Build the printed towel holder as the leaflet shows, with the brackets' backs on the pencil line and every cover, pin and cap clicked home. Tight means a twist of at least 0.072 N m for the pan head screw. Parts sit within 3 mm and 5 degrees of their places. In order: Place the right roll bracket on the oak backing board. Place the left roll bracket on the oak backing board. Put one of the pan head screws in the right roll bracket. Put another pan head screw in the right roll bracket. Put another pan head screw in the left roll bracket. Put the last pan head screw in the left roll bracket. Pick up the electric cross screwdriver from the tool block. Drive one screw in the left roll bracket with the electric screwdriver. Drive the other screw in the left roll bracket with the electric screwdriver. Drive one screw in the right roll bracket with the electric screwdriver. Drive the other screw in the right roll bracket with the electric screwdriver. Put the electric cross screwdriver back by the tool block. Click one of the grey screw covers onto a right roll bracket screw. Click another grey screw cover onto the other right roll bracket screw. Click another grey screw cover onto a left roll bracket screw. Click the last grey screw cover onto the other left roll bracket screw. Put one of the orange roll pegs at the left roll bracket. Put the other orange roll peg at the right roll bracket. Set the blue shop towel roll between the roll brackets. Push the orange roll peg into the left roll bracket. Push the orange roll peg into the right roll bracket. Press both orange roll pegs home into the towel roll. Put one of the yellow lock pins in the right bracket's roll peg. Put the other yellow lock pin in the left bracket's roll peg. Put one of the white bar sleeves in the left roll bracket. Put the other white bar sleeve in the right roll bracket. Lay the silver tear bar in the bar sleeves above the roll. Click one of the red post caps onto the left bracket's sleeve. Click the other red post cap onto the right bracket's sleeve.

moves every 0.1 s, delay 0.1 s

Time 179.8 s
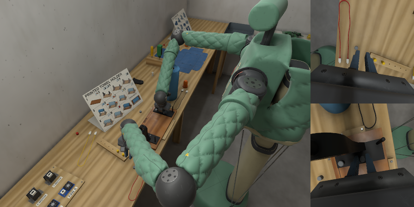C542 R518761523516593534590500456029e548652610 L461744416491598484411500546017e512637322

R509467492 L496494555498507501500
R518462487 L499493555498507501500e457493549
R534467488 L502492554498506502500e460492549
R546476494 L503492554498507502500e462494552
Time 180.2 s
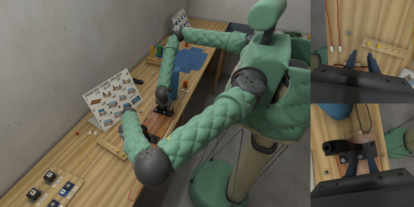C542 R523748519516593534590500457029e548644611 L459742438489598482416500555032e495634340

R554486500500500500500 L505494555499507501500
R555489503 L505494556499507501500
R554494506 L506495556498507502500
R550498508 L506496554498507502500e473499556
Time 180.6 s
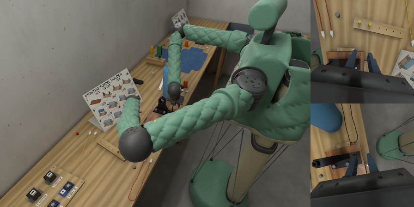C542 R544742519516593534590501457029e552643616 L460740461485597481422500563032e482633361

R543501509e510505511 L507497556499507501500e476499558
R535501509 L507498555499506501500e478502558
R524499506 L508499555499506502500e480503561
R518503504 L509505554498507502500e483507560
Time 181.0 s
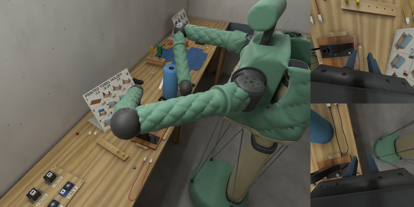C542 R560743523516593534590501457029e555645620 L462740484481596480428500570032e473632384

R509500502 L509504555499507502500e485507561
R504500501 L509508553499507502500e488512559
L509510552499507502500e491511558
L512519550499507502500e494517560
